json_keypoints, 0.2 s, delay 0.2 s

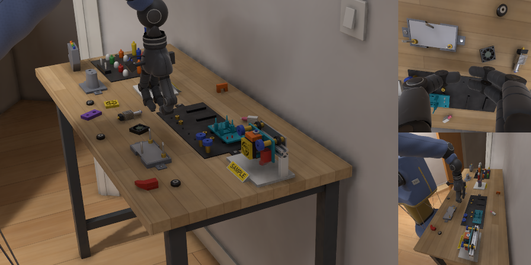R 656 -68 74, 0 0 -100, -29 96 0, 14, tips 0 -19 159, 15 17 160, -15 17 161. Base. Camera 450 -1667 759, 17 89 -42, 98 -21 -5
{"arm": {"points": [655.7, -67.9, 194.5, 660.6, -84.0, 74.5, 650.9, -51.5, 74.5], "thumb": [0.0, -19.1, 158.6], "index": [15.2, 17.2, 160.0], "middle": [-15.2, 17.3, 160.6]}, "base": [0.0, 0.0, 0.000]}

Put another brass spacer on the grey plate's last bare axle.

{"arm": {"points": [673.7, -48.5, 194.8, 686.6, -59.6, 74.8, 661.2, -37.0, 74.8], "thumb": [0.0, -19.8, 158.6], "index": [15.2, 17.5, 160.2], "middle": [-15.2, 17.2, 160.7]}, "base": [0.0, 0.2, 0.000]}
